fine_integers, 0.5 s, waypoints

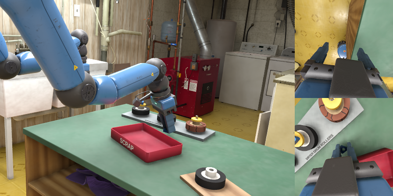R 645 -201 35, 31 -13 -94, -38 -93 0, 23. L 555 241 87, 0 0 -100, 0 -100 0, 94. Base. Camera -130 -800 385, 71 66 -25, 69 -72 8
64527,-20099,3524,29734,-5836,5155,2312,55469,24128,8718,-31414,-1,9,9400,0,0,0

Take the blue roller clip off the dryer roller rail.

64431,-20073,1844,29721,-5851,5219,3812,55452,24139,8717,-31415,-1,4,9400,8,-4,0
